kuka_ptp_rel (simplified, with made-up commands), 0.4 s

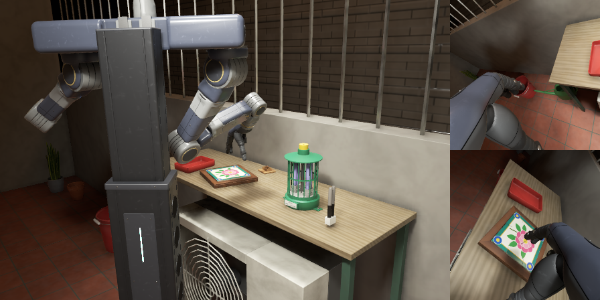R joints -58 34 99 118 3 -103 -77, 394 -219 149, 0 -1 -100, 84 54 0, 96, tips 15 -12 123, 23 105 124, 6 107 125, -10 41 66, -21 39 60. L joints 57 62 -56 110 48 -97 28, 497 269 330, 0 0 -100, -100 0 0, 96, tips 15 12 123, 21 -106 124, 4 -106 125, -13 -107 122, -28 -104 102. Torso joints 676. Base. Camera -1032 -296 568, 96 8 -27, 8 -100 -3

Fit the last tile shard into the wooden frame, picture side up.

END
